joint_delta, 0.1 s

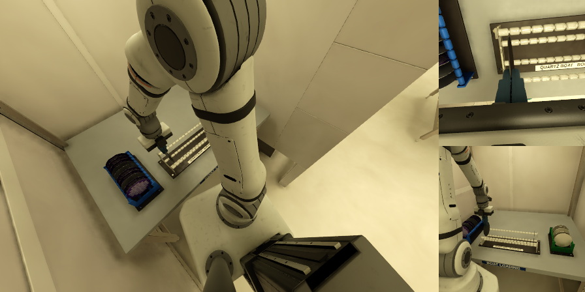R joints -28 9 130 0 41 8, 387 176 145, -1 0 -100, 33 -94 0, 0. Torso joints 484. Camera -14 118 682, 48 -25 -84, -46 -89 0

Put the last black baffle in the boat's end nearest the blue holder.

R500506504501490500499
